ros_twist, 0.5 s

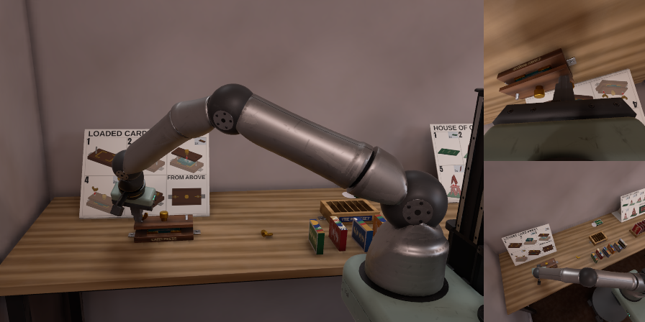R 601 -458 833, -1 -51 -86, 96 -23 13, 0. Base. Camera 450 680 1334, -12 -95 -28, -99 12 1

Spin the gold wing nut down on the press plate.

twist: {linear: {x: 0.017, y: -0.018, z: 0.002}, angular: {x: 0.71, y: -0.29, z: 0.07}}
gripper: {position: 0.000}
cmd_vel: {linear: {x: 0.000, y: 0.000}, angular: {z: 0.000}}
